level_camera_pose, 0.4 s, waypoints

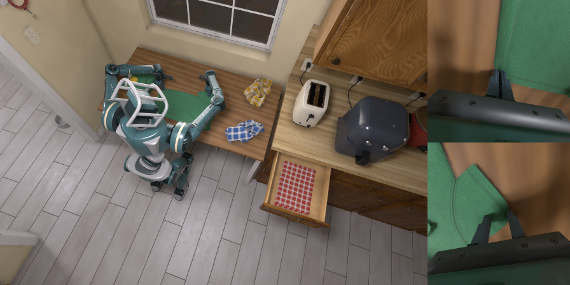R -1 1464 1106, 0 100 1, 32 -1 95, 35. L -370 1464 1147, 0 100 0, -31 0 -95, 3. Base. Camera 2278, 2 91 42, 100 -2 0
R500866527500600501532499595035 L407866537500600500469500405003 B500500500

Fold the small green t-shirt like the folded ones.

R500867527500600500532500595031 L407867537500600500469500405000
